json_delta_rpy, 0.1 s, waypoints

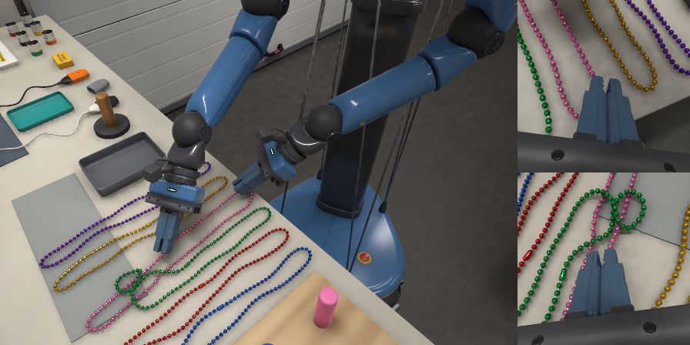R 587 -237 32, 76 7 -65, 9 -100 0, 5. L 393 -166 32, 44 -63 -64, -82 -57 0, 5. Camera 892 86 662, -63 -27 -73, -39 92 0

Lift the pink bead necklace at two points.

{"right": {"position": {"x": -0.2, "y": 0.3, "z": 36.8}, "rotation": {"roll": 0.0, "pitch": -0.1, "yaw": 0.0}, "grip": 0.00}, "left": {"position": {"x": -0.8, "y": 0.6, "z": 36.0}, "rotation": {"roll": 0.0, "pitch": 0.0, "yaw": -0.5}, "grip": 0.00}}
